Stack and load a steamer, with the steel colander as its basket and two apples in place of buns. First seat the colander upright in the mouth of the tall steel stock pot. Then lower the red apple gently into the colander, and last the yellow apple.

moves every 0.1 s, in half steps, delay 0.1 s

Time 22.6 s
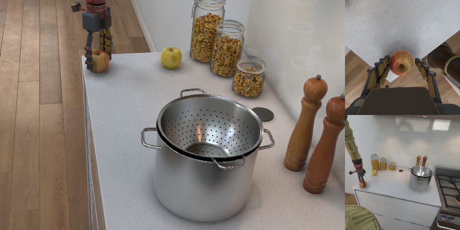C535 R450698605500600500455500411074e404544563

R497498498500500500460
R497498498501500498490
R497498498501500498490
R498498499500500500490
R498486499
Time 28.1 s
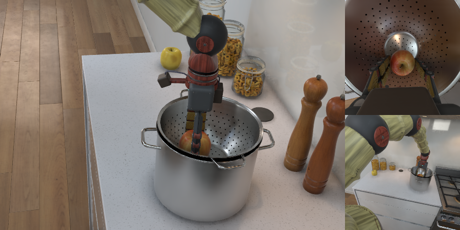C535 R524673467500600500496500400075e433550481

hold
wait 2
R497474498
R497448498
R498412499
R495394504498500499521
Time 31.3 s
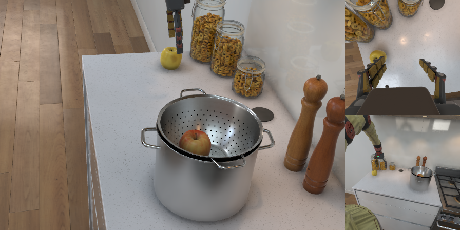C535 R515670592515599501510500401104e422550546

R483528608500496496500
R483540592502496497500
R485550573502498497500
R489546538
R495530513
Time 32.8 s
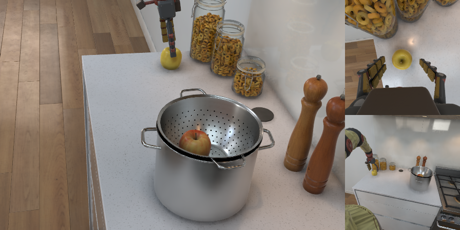C535 R511690619518598502513500401104e421574562

R494538499
R496522500
hold
hold
hold
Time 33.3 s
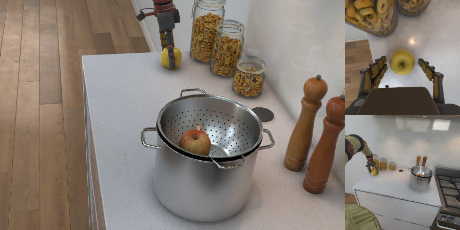C535 R511699619518598502513500401098e422582562

R490494497
R486492496501498498460
R485492498501498498460
R489494498500500500460
hold
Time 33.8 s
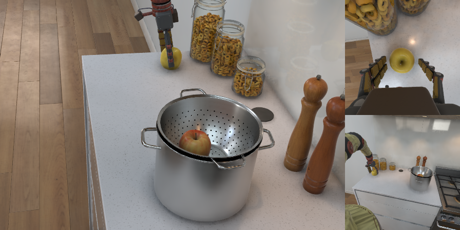C535 R510698619519598503514500401098e421578562

hold
R498494499500500500460
R497494498500500500460
R497494498500500500460
R495494497501500498490
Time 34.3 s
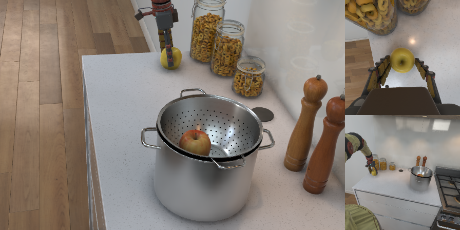C535 R510698619518598503513500401074e421579562

R495494497501500498490
R495492497500500500490
R497472498
R498448492
R501416478
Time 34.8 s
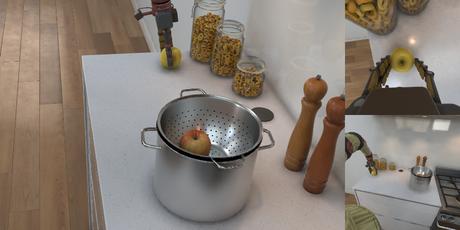C535 R509697619518598503513500401072e421578562

R500402456
R505404431
R508420410
R512438396
R514446392
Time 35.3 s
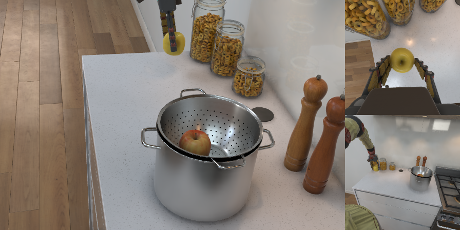C535 R511677606519598503513501401072e420556554

R513450390
R512450389
R512448389
R511448390
R511448390
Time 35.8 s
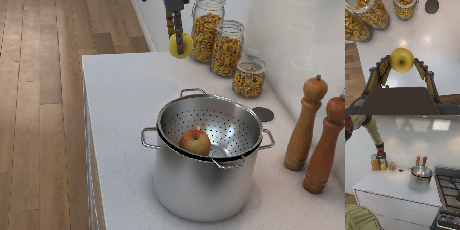C535 R515665579518598503513501401072e420541538

R511448390
R512450389
R513450390
R513452390
R516454389498502499500
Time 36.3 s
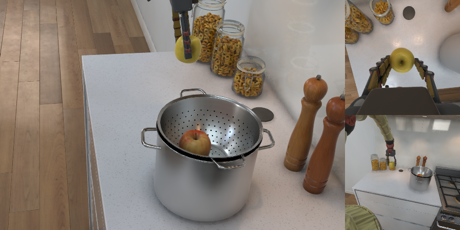C535 R519653551518598503513501401072e419530523

R517458387
R517462387
R518466386
R523470386
R525476385
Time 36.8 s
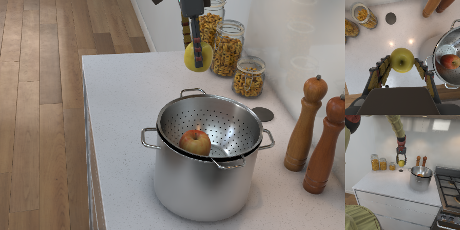C535 R525644523518598503513501401072e419526509

R527480386
R527486386
R530490385
R530494385
R532496386
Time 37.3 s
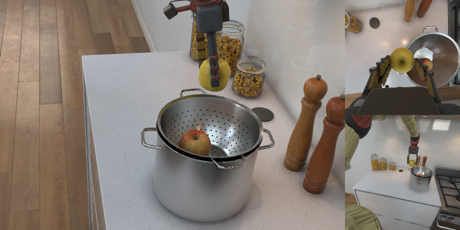C535 R533641494518598503513501401072e423529495

R529498394
R527496407
R518496434
R510494459
R501494482
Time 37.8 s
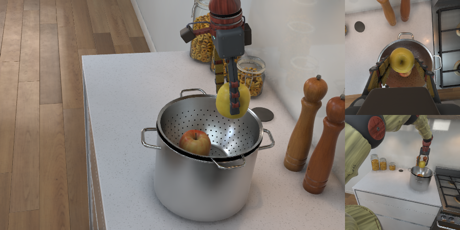C535 R541641470518598503513501401072e429539483

R496494495
hold
hold
hold
R496516500
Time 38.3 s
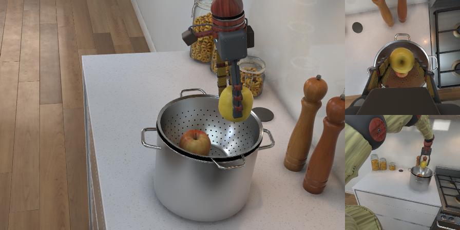C535 R542641468518598503513500401072e429540482

R497540501
R496572502
R499586502
R495584501
R496566500
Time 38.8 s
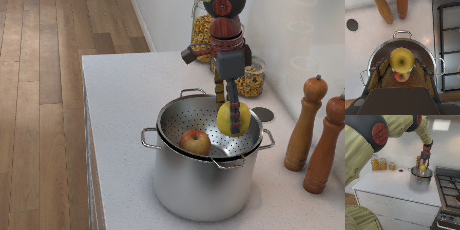C535 R542654468518598503513500401072e432547481

R494544499
R493530500
R496520500
R496518500500500500513
R496512500
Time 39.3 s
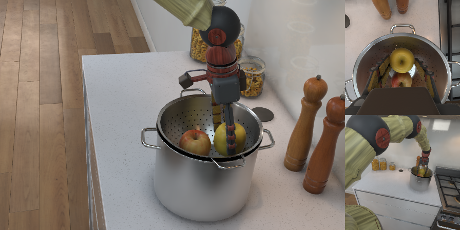C535 R542667468518598503513500401072e434553481

hold
hold
hold
hold
hold
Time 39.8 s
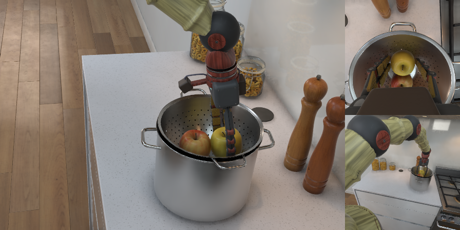C535 R542670468518598503513500401083e435555481

Re510508499
hold
hold
hold
hold
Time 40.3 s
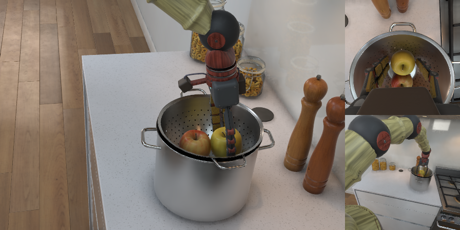C535 R542669468518598503513500401085e435554481

hold
hold
hold
hold
R494496499
hold
